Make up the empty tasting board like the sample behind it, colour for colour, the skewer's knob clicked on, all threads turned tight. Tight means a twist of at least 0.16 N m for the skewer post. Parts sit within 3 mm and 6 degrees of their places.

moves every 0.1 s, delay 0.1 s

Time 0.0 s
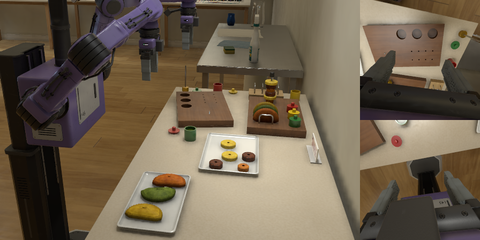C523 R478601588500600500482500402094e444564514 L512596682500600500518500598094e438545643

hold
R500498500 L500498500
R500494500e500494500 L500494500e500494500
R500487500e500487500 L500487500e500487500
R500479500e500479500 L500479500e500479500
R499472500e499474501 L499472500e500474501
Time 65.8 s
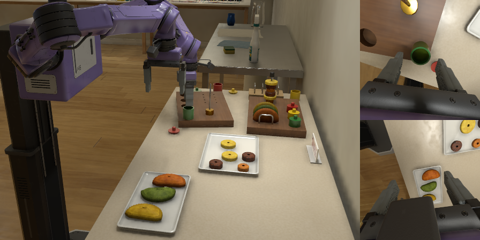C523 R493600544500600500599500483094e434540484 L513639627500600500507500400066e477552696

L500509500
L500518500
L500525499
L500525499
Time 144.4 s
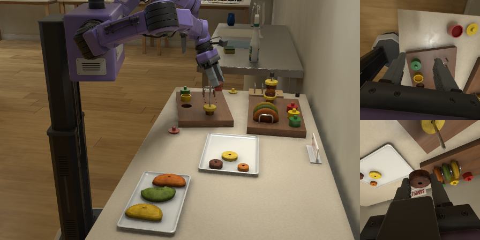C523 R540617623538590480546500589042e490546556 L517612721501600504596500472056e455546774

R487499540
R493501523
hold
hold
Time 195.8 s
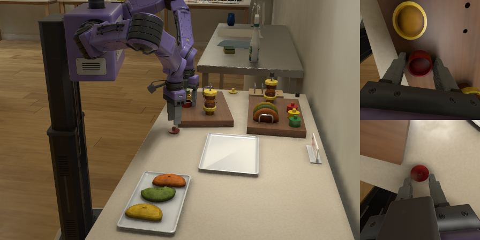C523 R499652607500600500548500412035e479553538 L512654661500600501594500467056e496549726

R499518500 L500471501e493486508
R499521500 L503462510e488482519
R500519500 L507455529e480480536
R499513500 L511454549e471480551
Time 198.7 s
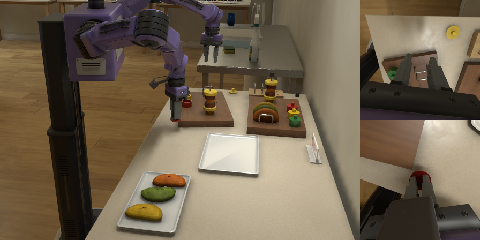C523 R501649615500600500548500412013e485551545 L543625723499600501594501467034e474547763

R518486574e530495565 L557556505
R516490575e526499567 L552554504499500499500
R514493574e521504566 L541545503
R513495570e516507562 L530534503
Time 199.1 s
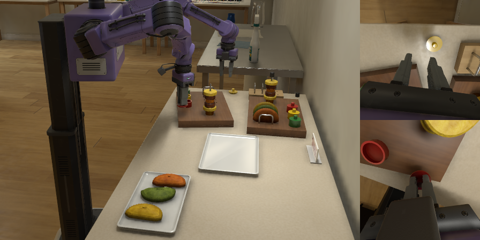C523 R507643638499600499548499412013e495548566 L562643725499600500594501467034e488559751

R510498558e511509550 L517520502
R506500542
R503501524
hold
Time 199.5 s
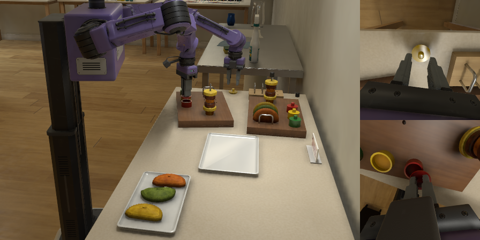C523 R511642658499600499548500412013e500550584 L570652726499600500594501467034e493567743

R501500503
hold
R501500500500499500500
L500500500
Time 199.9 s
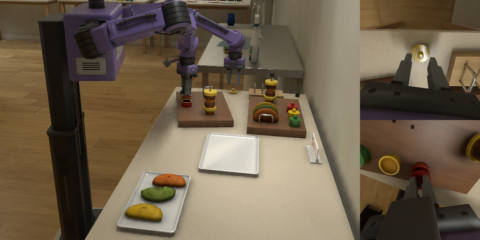C523 R511642661500600500548500412013e500550586 L570652726500600500594500467034e493567743

hold
hold
R500501499
R500503499
R500506499
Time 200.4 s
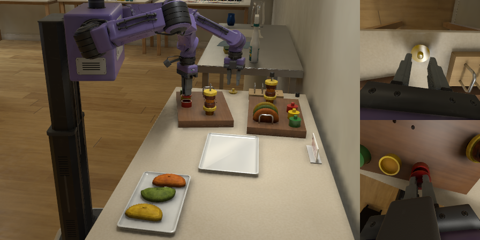C523 R512642661500600500549500413013e500551586 L570652726500600500594500467034e493567743

R500507499
R500508499
R500507500
R500507500
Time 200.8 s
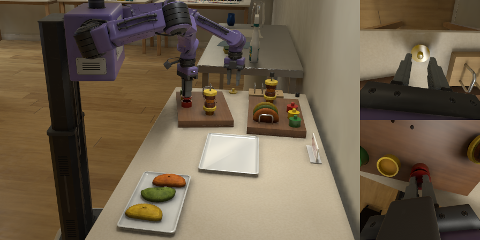C523 R512644660500600500549500413013e500551586 L570652726500600500594500467034e493567743

R500507500
R500508500
R499508500
R499506500
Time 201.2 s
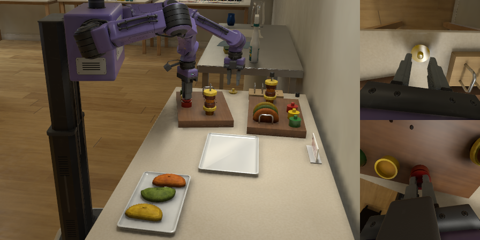C523 R512647660500600500549500413013e501553587 L570652726500600500594500467034e493567743

hold
R500501500
hold
hold
R500501500500500500515
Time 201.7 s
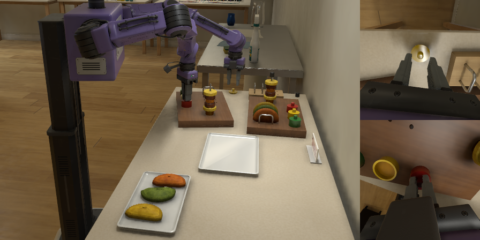C523 R512648660500600500549500413013e501553587 L570652726500600500594500467034e493567743

hold
hold
hold
R500497500 L500502500
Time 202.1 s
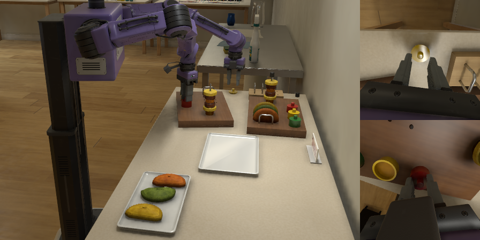C523 R512648660500600500549500413028e501553588 L570652726500600500594500467034e493567743

R500492500 L500505500
R500484500e498493495 L500511500
R500475499e496487493 L501518500
R504467488e494484482 L501520500
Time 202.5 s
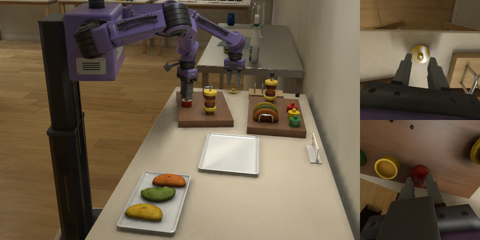C523 R512645661500600500549500413028e500552587 L570654726500600500594500467034e494568743

R511463468e491482464 L500519499
R517462449e486481448 L500512499
R520463438e482483441
R521466435e478487440 L500502499
